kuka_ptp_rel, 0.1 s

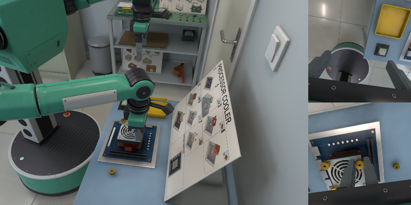R joints 93 35 -94 79 -88 88 -152, 696 -226 93, 1 -1 -100, 26 -97 1, 16. L joints 107 30 -92 100 106 -94 85, 560 94 225, -1 0 -100, 26 -97 0, 110. Torso joints 519. Camera 909 -684 675, -26 71 -66, 93 37 4

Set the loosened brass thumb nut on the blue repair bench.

R: PTP_REL {A1 0.12, A2 1.14, A3 0.05, A4 0.01, A5 0.01, A6 0.28, A7 8.75}
R: GRIP(8.7)
